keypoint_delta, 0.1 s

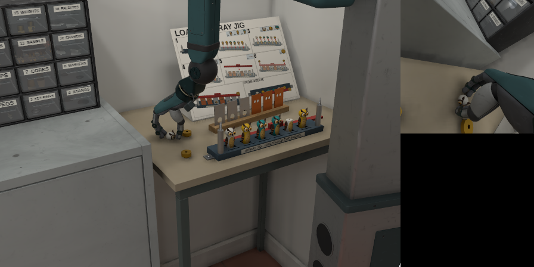R -97 534 1157, 6 99 14, -92 0 38, 34, tips 15 22 124, 24 71 126, 7 71 125. Base. Camera 551, -1 42 91, 100 2 0

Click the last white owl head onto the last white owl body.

R500500500496500502504500498t500502500i500496500m500497500 B500500500
